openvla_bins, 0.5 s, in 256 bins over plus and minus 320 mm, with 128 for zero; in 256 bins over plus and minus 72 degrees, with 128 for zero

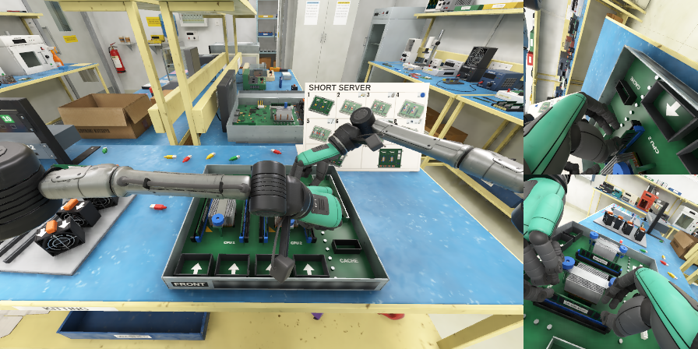R 113 43 529, -17 91 38, -99 -16 -6, 9, tips 15 35 124, 24 59 125, 6 59 126, -10 40 66, -21 39 60. L 116 109 445, 1 38 93, -100 -1 2, 9, tips 15 -35 124, 24 -59 125, 6 -59 126, -10 -40 66, -21 -39 60. Base. Camera 430, 0 -79 -62

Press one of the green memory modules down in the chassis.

129 131 131 126 129 129 24 128 128 128 128 128 128 128 128 128 128 128 128 128 128 128 127 131 131 126 127 128 25 128 128 128 128 128 128 128 128 128 128 128 128 128 128 128 128 128 128
